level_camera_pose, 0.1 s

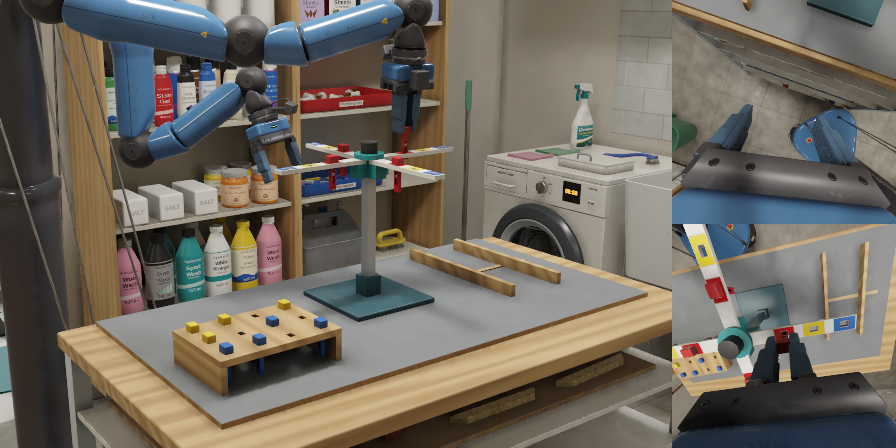R 133 261 1736, -5 100 7, 82 0 57, 19. L -124 416 2038, 33 92 -21, -71 9 -70, 84. Base. Camera 612, 0 26 97, 100 0 0
R533565684495600507582500557019 L469604760533592479429509430084 B500500500

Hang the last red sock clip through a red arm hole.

R533570684495600507582500557009
